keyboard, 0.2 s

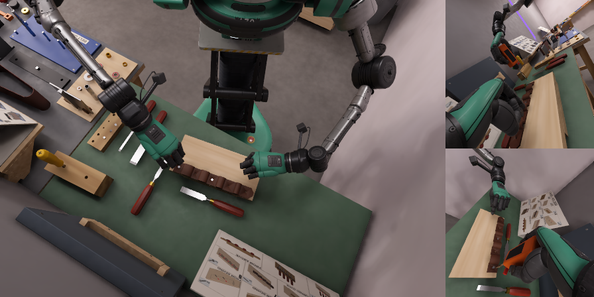R -114 699 233, 4 100 -4, 75 -6 -65, 35, tips 16 17 124, 17 68 125, 4 67 126, -13 64 121, -28 63 109. L 102 804 224, -50 87 -1, 87 50 1, 0, tips 21 -44 81, 17 -48 125, 6 -44 74, -10 -40 66, -22 -39 60. Base. Camera 1732, 3 94 33, 100 -4 0

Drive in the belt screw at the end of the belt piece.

R> d1 x15 thumb -1 0 1
